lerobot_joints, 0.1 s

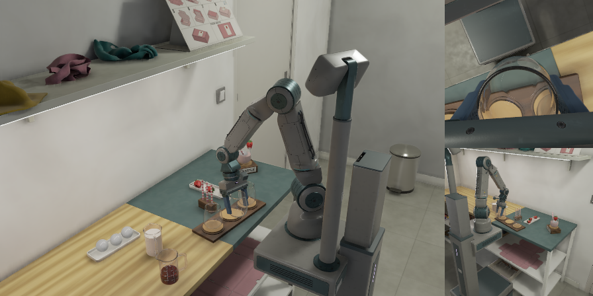R joints -40 11 -34 137 17 49 10, 326 67 121, -25 8 -96, 28 96 1, 79. Torso joints 529. Base. Camera -399 1248 1015, 51 -76 -42, -84 -55 -2
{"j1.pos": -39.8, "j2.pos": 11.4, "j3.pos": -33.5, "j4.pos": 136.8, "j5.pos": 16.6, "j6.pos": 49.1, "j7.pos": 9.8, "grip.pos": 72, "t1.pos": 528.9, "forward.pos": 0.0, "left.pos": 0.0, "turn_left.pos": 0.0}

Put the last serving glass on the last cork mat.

{"j1.pos": -33.3, "j2.pos": 16.0, "j3.pos": -35.8, "j4.pos": 133.0, "j5.pos": 16.8, "j6.pos": 50.1, "j7.pos": 0.8, "grip.pos": 67, "t1.pos": 528.7, "forward.pos": 0.0, "left.pos": 0.0, "turn_left.pos": 0.0}
